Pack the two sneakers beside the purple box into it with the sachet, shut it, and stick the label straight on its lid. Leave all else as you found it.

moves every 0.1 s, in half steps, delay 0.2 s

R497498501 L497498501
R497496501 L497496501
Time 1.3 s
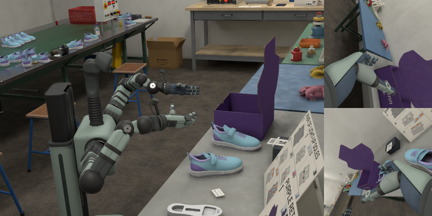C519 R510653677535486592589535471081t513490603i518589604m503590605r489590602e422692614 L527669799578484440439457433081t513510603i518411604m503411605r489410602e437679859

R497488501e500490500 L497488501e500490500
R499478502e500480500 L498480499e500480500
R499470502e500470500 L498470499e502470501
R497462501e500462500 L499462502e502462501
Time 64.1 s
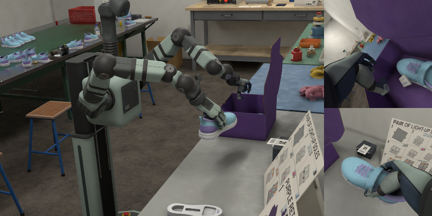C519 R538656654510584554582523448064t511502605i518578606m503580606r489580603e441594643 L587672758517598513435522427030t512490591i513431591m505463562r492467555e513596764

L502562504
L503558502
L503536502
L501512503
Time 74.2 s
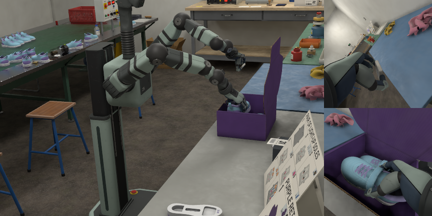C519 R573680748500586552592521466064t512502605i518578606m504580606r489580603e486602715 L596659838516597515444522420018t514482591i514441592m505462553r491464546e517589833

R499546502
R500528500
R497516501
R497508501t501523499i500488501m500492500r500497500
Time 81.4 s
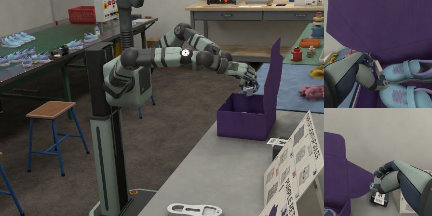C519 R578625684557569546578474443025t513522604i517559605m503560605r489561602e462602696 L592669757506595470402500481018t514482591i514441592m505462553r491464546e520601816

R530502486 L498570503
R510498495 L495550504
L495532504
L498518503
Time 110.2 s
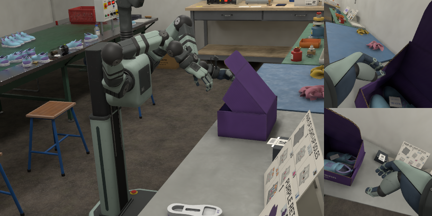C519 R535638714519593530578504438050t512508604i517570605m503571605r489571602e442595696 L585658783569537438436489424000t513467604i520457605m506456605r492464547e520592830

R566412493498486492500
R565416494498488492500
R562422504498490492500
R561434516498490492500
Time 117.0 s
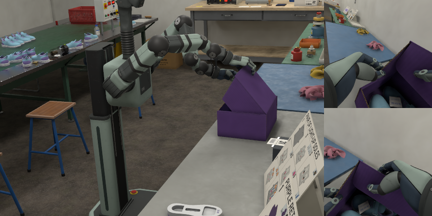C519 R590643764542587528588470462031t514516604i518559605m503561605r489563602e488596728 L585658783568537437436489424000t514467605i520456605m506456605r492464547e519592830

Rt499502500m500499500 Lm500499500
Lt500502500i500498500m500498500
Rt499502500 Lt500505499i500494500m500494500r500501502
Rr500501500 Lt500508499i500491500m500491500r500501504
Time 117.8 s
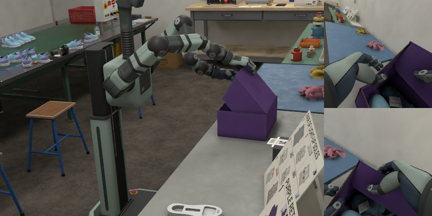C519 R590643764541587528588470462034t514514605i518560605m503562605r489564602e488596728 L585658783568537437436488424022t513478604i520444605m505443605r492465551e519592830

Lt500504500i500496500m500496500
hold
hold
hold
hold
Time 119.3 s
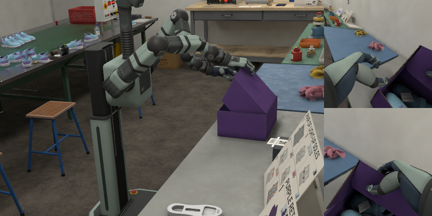C519 R588645765545585526586466463036t514512605i518560605m504562605r489563602e487596727 L578659795560544433428492431040t512487604i520435605m505434605r492466556e515586840

R474540514491500480500t499500500i500502500m500501500r500501500 L511488553522532507500
R477542514491500480500t500498500i500503500m500503500r500503500 L511488553522532507500
R478544512493500481500i500503500m500503500r500504500 L513488551522530507500
R479544510493500481500m500502500 L512490548521530504500
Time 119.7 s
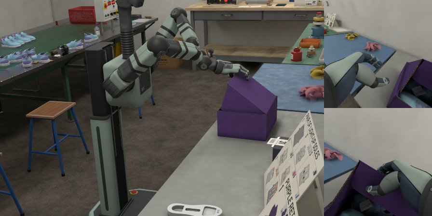C519 R583653768557580520580452465040t514510605i518562605m504564605r489566602e487596726 L580657806542557429415497448040t512487604i520435605m505434605r492466556e515588871

R480544509491500480500t500499500i500502500m500502500r500502500 L510490544521530504500
R483544508492498483500i500503500m500503499r500502500 L506490535517524504500e486534555
R484542506494498484500t499501499i500503500 L505492522511516502500e494528534
R488534504496500488500t499500500i500500501r500501500 L501496510e499518516
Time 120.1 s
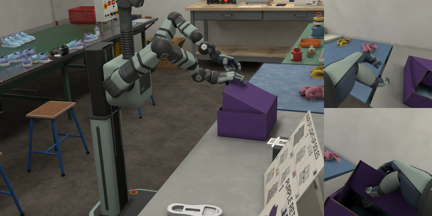C519 R580661770567572516573439468048t514507605i518566605m504568605r489570602e491600729 L582655816524568431406500467040t512487604i520435605m505434605r492466556e510596892

R492524502t499506500i500496500m500498500r500499500 L499498502502502501500
R494510501499500497500t500509500i500494500m500496501
hold
Rr500498500
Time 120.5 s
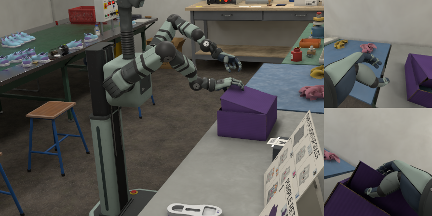C519 R578667770572568514569434470050t513506605i518566606m504570605r489572602e495604731 L583655818520570432404500472040t512487604i520435605m505434605r492466556e509600897

Ri500496499m500496499r500499500
hold
hold
Rt500504500i500498500m500498500
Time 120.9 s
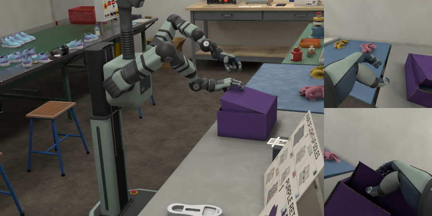C519 R578668770572568514568433471045t513509605i518564605m504569605r490571602e495605731 L583655818520570432404500472040t512487604i520435605m505434605r492466556e509600897

Rt500502500i500499500 L497498498
hold
Rt501501500i499500500
R498500499t501501500m500498500
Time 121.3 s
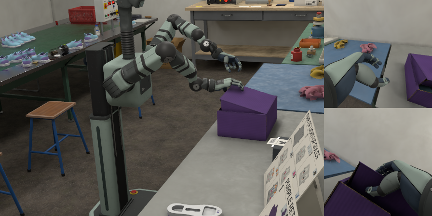C519 R578668770572568514568433471045t513509605i518565605m504569605r490571602e495605731 L583655818520570432404500472040t512487604i520435605m505434605r492466556e509600897

hold
Rt500501500
hold
Rt500503500
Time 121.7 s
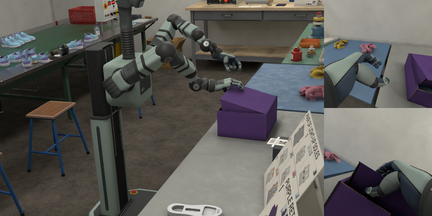C519 R578668770572568514568433471047t513507605i517565605m504569605r489571602e495605731 L582655818520570432404500472040t512487604i520435605m505434605r492466556e509600897

Rt500504500i500499500
Rt500503500
R497498501501502503500t500501500m500499500
R497498501500502507500t500499500i500501500m500501500r500501500
R496498502502504516500
R493496503500506522500t500499500i500502500m500501500r500501500
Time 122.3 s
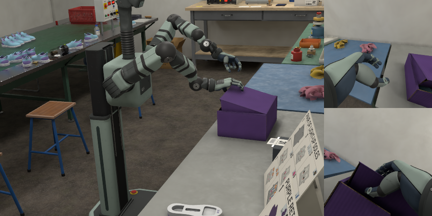C519 R578668771571569514569434470048t513506605i517565605m503569605r489571602e495605731 L583655818520570432404500472040t512487604i520435605m505434605r492466556e509600897

R492496505501508524500m500501500r500501500
R490496505500508526500t500498500i500503500m500503500r500503500
R490496505501506524500t500495500i500509500m500507500r500507500
R488500504502504523500t500491500i500515500m500510500r500510499
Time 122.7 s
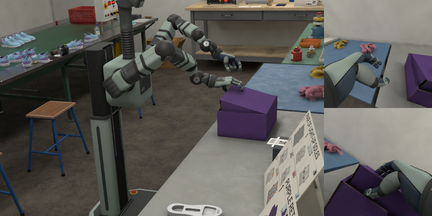C519 R577668771560579511577446467055t513503604i517568605m503573606r489574602e495603731 L583655818520570432404500472040t512487604i520435605m505434605r492466556e509600897

R484506506501504520500t500490499i500514500m500513499r500512499
R480512509502502516500t500494499i500507500m500512498r500507500
R480520509t500499500i500503500m500509499r500503501
R481526507501500498500r500500501e514516504
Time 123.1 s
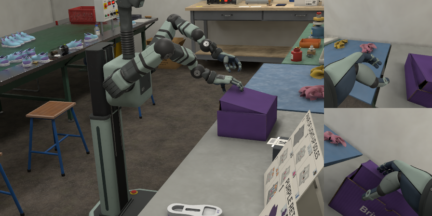C519 R574669773547588510584459464080t513493604i517584605m504586605r489587601e494601733 L583655818520570432404500472040t512487604i520435605m505434605r492466556e509600897

R482530505497500493500m500497501e517520511
R485530505495500490500m500494501r500497501
R485530505494500487500r500496501
R488528504496500488500m500496500r500496501
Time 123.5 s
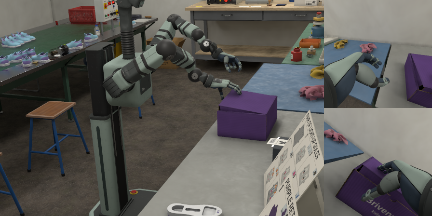C519 R570674774548587509583457464081t513493604i517586605m504590605r489590602e496603735 L583655818520570432404500472040t512487604i520435605m505434605r492466556e509600897

R491522503497500493500m500496500r500496501
R493514500498500496500
R496506500m500497501
hold
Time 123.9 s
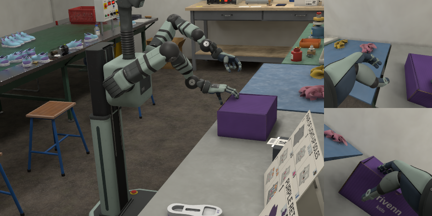C519 R569679775554584506580451466081t513493604i517586605m504586605r490587602e499607740 L583655818520570432404500472040t512487604i520435605m505434605r492466556e509600897

Rr500498500
hold
R496494500
R493472500m499498500r500499500
R489448502r500501500
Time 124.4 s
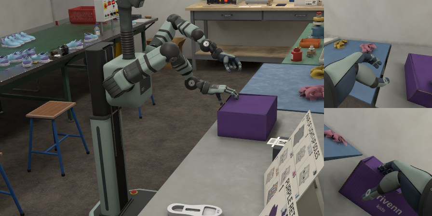C519 R568680775555583506579450466081t513493604i517586605m504586605r490586602e499607740 L583655818520570432404500472040t512487604i520435605m505434605r492466556e509600897

R484436502m500501500r500501500
R484440502
R490462501
Rm500501500
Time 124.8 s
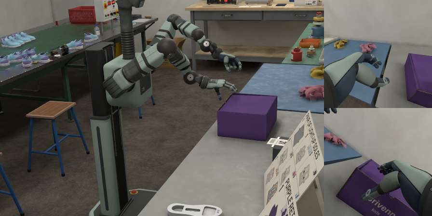C519 R567671775555583506580450466080t513493604i517586605m503584605r490586602e495602739 L583655818520570432404500472040t512487604i520435605m505434605r492466556e509600897

hold
hold
hold
hold
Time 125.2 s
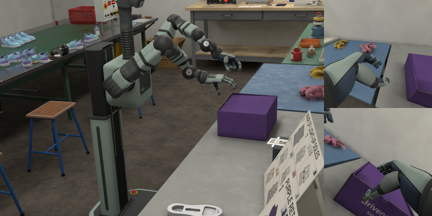C519 R566667776555583506580450466080t513493604i517586605m503585606r490586602e493599739 L583655818520570432404500472040t512487604i520435605m505434605r492466556e509600897

R497498498
R495498497
hold
hold
hold
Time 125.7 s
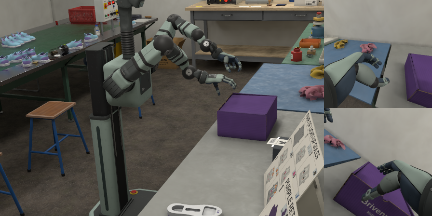C519 R566667775555583506580450466080t513493604i517586605m503585606r490586602e493599739 L583655818520570432404500472040t512487604i520435605m505434605r492466556e509600897

hold
Rt500499500i501501500m500501500r500493501
Rt500498499i502502499m501502499r500471494
Rt500497499i502503499m502503500r501450473
Rm502503500r502458459
Rr502480461
hold
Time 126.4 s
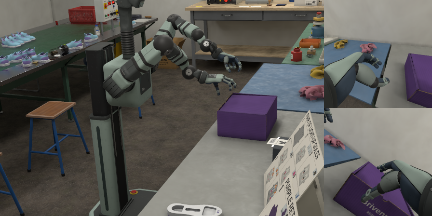C519 R566666775555583506580450466081t513491604i519586605m504587605r490553595e493599739 L583655818520570432404500472040t512487604i520435605m505434605r492466556e509600897

hold
R498498496t500503501i501500500
R498498484498502499500t500508502i500496501m500497500
R500496467497504498500t500511501i500493500m500493500
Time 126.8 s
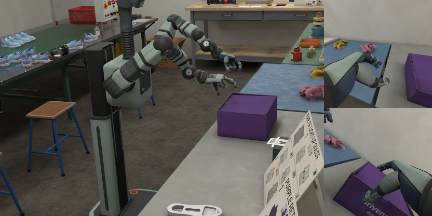C519 R566666775555583506580450466081t513490603i519588605m505589605r492533556e493599739 L583655818520570432404500472040t512487604i520435605m505434605r492466556e509600897

R502492442495506497500t500512500i500491500m500490500e491502459
R504488417493506496500t500510500i500493499m500489500
R505488403492508495500t500509500i500493500m500489500
R507486397490508494500t500510500i500492500m500489500
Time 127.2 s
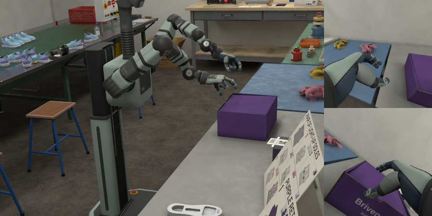C519 R567666769556583503578448465067t513501605i520579606m505582605r492533556e492598734 L583655818520570432404500472040t512487604i520435605m505434605r492466556e509600897

R505486399490508494500t500511500i500490500m500489500
R504486398489508495500t500509500i500490500m500489500
R504486398489508495500t500503500i500496500m500495500e464510434
R505484399490508494500t500502500i500496500m500496500
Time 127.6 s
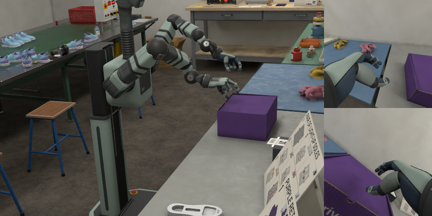C519 R569663747559580494574443465043t513513605i520569606m505568605r492533556e486598721 L583655818520570432404500472040t512487604i520435605m505434605r492466556e509600897

R507486397492508495500t500502499i500497499m500498499
R507486397492508495500t500509498i500493499m500495499r500501498
R505486399490508494500t500501500i500498500m500499500r499500500
R504486398490508494500t500498500
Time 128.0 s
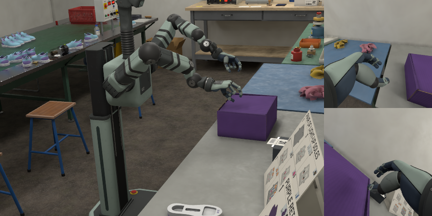C519 R571660725562577484569437465032t513518605i520562605m505561605r492533556e477600708 L583655818520570432404500472040t512487604i520435605m505434605r492466556e509600897

R505486399490508494500r500500501
R507486397489508495500
R506488402489508495500e484516478
R507490404490508494500
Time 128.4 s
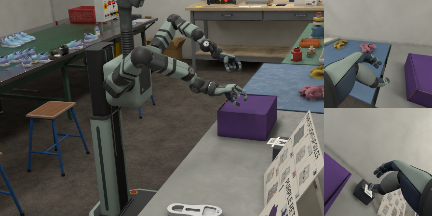C519 R573658703564573475564432465029t513519604i520560605m505560605r491533556e470602700 L582655818520570432404500472040t512487604i520435605m505434605r492466556e509600897

R509504416492506495500
R512516429493506496500
R515536448
R518552461497502498500
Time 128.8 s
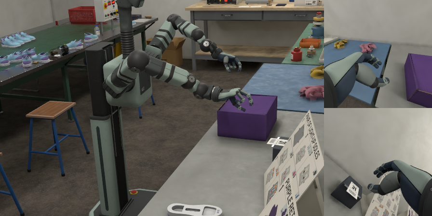C519 R575656683565569467560427467029t513518604i520560605m505560605r492534556e467605696 L582655818520570432404500472040t512487604i520435605m505434605r492466556e509600897

R521564475
R520568484
R514554493
R508532495
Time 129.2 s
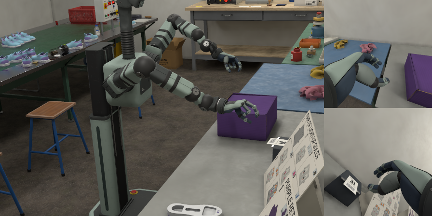C519 R579667674565567464559426468029t513518604i520560605m505560605r492534556e474612696 L583655818520570432404500472040t512487604i520435605m505434605r492466556e509600897

R501514498
hold
hold
hold
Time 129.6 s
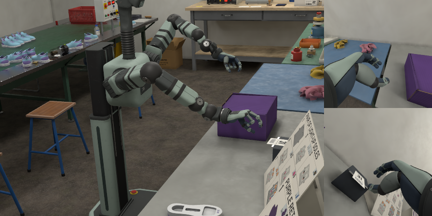C519 R582675672565567464558426467029t513518604i520560605m505560605r492534556e479617697 L583655818520570432404500472040t512487604i520435605m505434605r492466556e509600897

hold
hold
R499498502
hold
R499498502
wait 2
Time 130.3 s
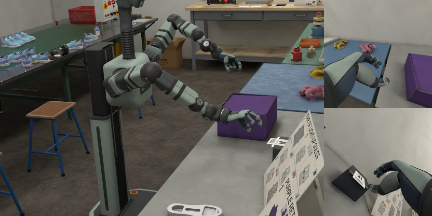C519 R582675672565567464558426467029t513518604i520560605m505560605r492534556e479617697 L583655818520570432404500472040t512487604i520435605m505434605r492466556e509600897

R503504499498500496500i500499500
R507512497495500492500t500504500i500497500m500498500r500500499
R516526494493500486500t500501500i500499500m500499500r499500500
R523536491487500480500t500501500i500499500m500499500r499500500
R526540493486500477500i500501500r500500501
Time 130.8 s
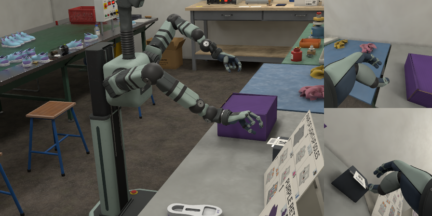C519 R583677672567565463556424469028t513519604i520559605m505560605r492534555e481619697 L582655818520570432404500472040t512487604i520435605m505434605r492466556e509600897

R526536493488500478500r501500500
R523526491490500482500
R520516491493500488500
R517508492
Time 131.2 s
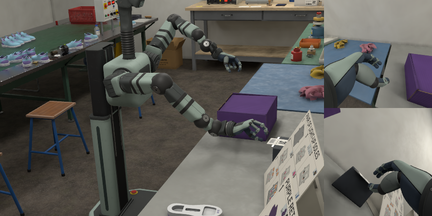C519 R589684670575551457544414475026t513520604i520559605m505559605r492534556e490633702 L583655818520570432404500472040t512487604i520435605m505434605r492466556e509600897

R515504491
R516502489
R515502491
R512500493
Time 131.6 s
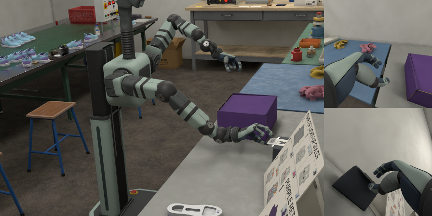C519 R594687668577545456540411478027t513520604i520559605m505559605r492534555e493641704 L582655818520570432404500472040t512487604i520435605m505434605r492466556e509600897

R505498496
hold
R498498499
Ri500498500m500498500
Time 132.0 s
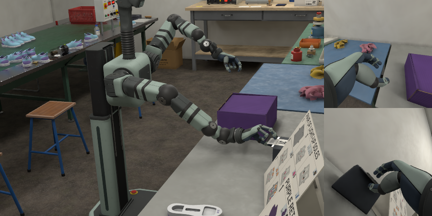C519 R597688666577546456540411478027t513520604i520559605m505559605r492534555e494645705 L583655818520570432404500472040t512487604i520435605m505434605r492466556e509600897

R497498501t500504500i500495500m500495500
Ri500495500
Ri500494500m500495500
Rt500503500i500494500m500495500
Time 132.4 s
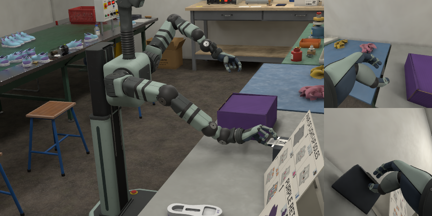C519 R597688666577546456540411478024t513521604i520557606m505557605r492534555e495645705 L583655818520570432404500472040t512487604i520435605m505434605r492466556e509600897

Rt500503501i500494500m500495500
Ri500494500m500495500
Rt500504500i500494500m500495500
Rt500506500i500494500m500495500
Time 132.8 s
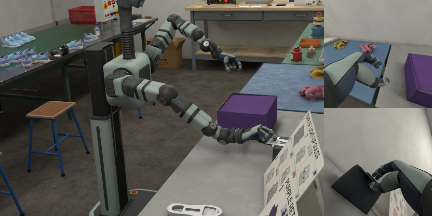C519 R597688666577546456540411478013t513525604i520550606m505551605r492534555e495645705 L583655818520570432404500472040t512487604i520435605m505434605r492466556e509600897

Rt500506500m500495500
Rt500506500i500498499m500496500
Rt500503499i499496499m500499499
Rt500506498i499494498m500497498r500500499
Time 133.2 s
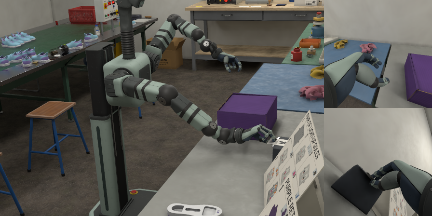C519 R597687666577545456540411478002t513530605i520544606m505545606r492534555e494645705 L582655818520570432404500472040t512487604i520435605m505434605r492466556e509600897

Rt501509496i498492497m499495497r500500497
Rt501510496i498491497m499494497
Rr500500498
Rr500500498
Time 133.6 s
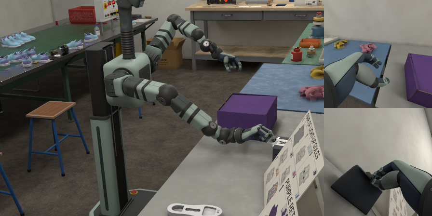C519 R597687666578545456539411478000t513532604i520543606m505544605r492534554e494645705 L583655818520570432404500472040t512487604i520435605m505434605r492466556e509600897

Rr500500498
Ri497493497m500496498r500500498
Rr500500498 Lt500497500i500502500m500502500
R497498501r500500498 L501498498502504497500t500494500i500505500m500505500
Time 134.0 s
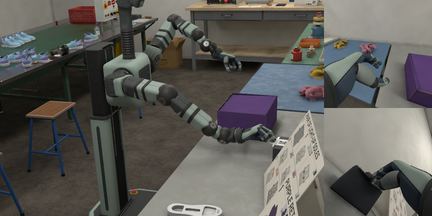C519 R597687666578545456539411478000t513533604i521542606m505543605r492534551e495645705 L582655818520570432404500472040t512487604i520435605m505434605r492466556e509600897

R500492500 L502498497503510492500m500505500
R502480497r499501498 L508500495503518488500t500495500i500505500m500505500
R505470496 L512500493504524483500t500496500i500505500m500505500
R505462496 L515498491505528482500t500496500i500505500m500505500
